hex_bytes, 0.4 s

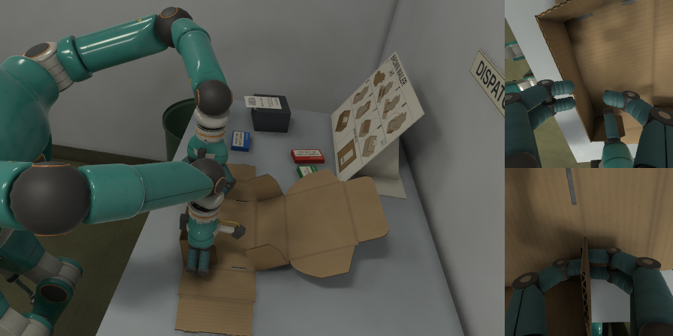R -23 727 648, 1 100 1, -10 1 -100, 0, tips 0 -9 128, 12 5 131, -12 6 130. L -34 641 787, -3 100 -2, 94 2 -34, 33, tips 0 25 130, 12 -24 131, -12 -24 131. Base. Camera 1537, 7 58 81, 99 -12 0

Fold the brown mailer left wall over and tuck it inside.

800800800800800800FFF8008008008008008008008008006E27388487A68544AFBD0800800800800800800800800800800800800
